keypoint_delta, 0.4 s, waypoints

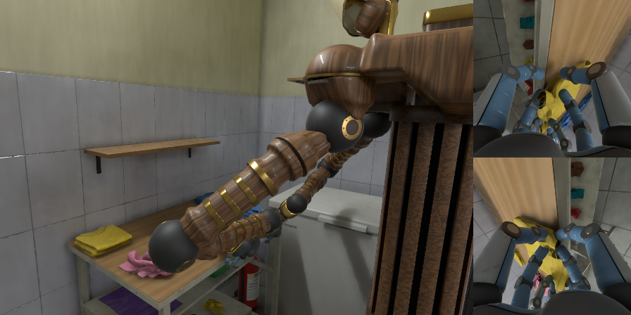R 71 568 1157, -65 70 30, -5 36 -93, 30, tips 0 -25 177, 23 0 176, 0 25 176, -22 0 176. L -20 568 1028, -49 70 52, -87 -34 -35, 45, tips 0 33 179, 32 0 179, 0 -32 179, -32 0 179. Base. Camera 592, 0 17 98, 100 -3 0

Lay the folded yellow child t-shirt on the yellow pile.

R499502495500497505500501494t500499501i504500502m500504502r496500502 L506501504t500500500i500500500m500500500r500500500 B500500500
